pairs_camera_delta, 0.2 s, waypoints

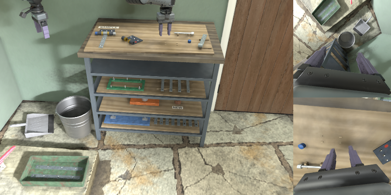R 108 -386 1600, -1 79 61, -98 12 -17, 40. L -599 -374 1545, 0 79 61, -65 -47 60, 94. Base. Camera 1590, 0 -79 -61

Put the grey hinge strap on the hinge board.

R: position x=+115 y=+5 z=-7 rotation rx=-0.3 ry=+12.5 rz=+9.4 | L: position x=+0 y=+0 z=+0 rotation rx=+0.0 ry=-0.7 rz=-0.5 | base forward=+0 left=+0 turn_left=+0.0
